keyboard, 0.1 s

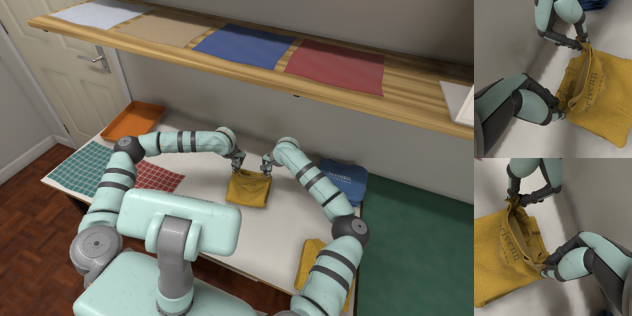R 153 727 589, 4 99 -16, -27 16 95, 0, tips 13 31 106, 18 42 106, 4 44 106. L 32 726 607, -10 99 -12, -64 -16 -75, 0, tips 13 -31 105, 18 -42 105, 4 -39 103. Base. Camera 1641, 4 74 67, 100 -5 0

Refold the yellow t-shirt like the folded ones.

R> d1 f4 w5 L> d1 f4 w5
